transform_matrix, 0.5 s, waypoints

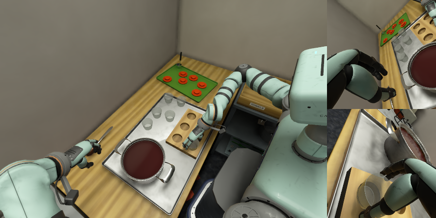R 361 -13 58, 0 1 -100, 34 94 1, 74, tips 13 -4 105, 18 82 105, 3 82 106. L 521 358 308, 11 -15 -98, -37 91 -18, 27, tips 12 -19 105, 17 -58 105, 4 -59 105. Base. Camera 218 365 772, 43 -49 -76, -76 -65 -2
right matrix: -0.939 0.343 -0.001 0.361 0.343 0.939 0.007 -0.013 0.004 0.006 -1.000 0.058; gripper: 0.074; thumb: 0.013 -0.004 0.105; index: 0.018 0.082 0.105; middle: 0.003 0.082 0.106
left matrix: -0.921 -0.375 0.106 0.521 -0.387 0.910 -0.147 0.358 -0.041 -0.176 -0.983 0.308; gripper: 0.027; thumb: 0.012 -0.019 0.105; index: 0.017 -0.058 0.105; middle: 0.004 -0.059 0.105
base: 0.000 0.000 0.000

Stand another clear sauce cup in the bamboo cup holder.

right matrix: -0.924 0.381 -0.002 0.378 0.381 0.924 0.006 -0.010 0.004 0.005 -1.000 0.096; gripper: 0.076; thumb: 0.013 -0.005 0.105; index: 0.018 0.083 0.105; middle: 0.004 0.083 0.106
left matrix: -0.921 -0.375 0.106 0.521 -0.387 0.910 -0.147 0.358 -0.041 -0.176 -0.984 0.308; gripper: 0.026; thumb: 0.012 -0.020 0.105
